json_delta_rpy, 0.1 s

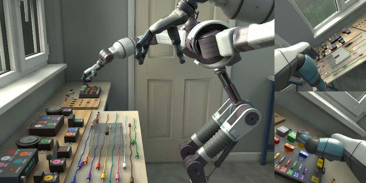R 793 -384 44, 2 2 -100, 100 -1 2, 0, tips 116 60 78, 26 82 137, 9 54 93. L 362 583 369, 0 0 -100, -100 0 0, 119, tips 22 14 152, 30 -130 154, 6 -130 154. Base. Camera 445 1503 487, 0 -97 -25, -100 0 0

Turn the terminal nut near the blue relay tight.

{"right": {"position": {"x": -0.4, "y": 1.8, "z": 0.4}, "rotation": {"roll": 0.1, "pitch": -0.1, "yaw": -8.4}}}
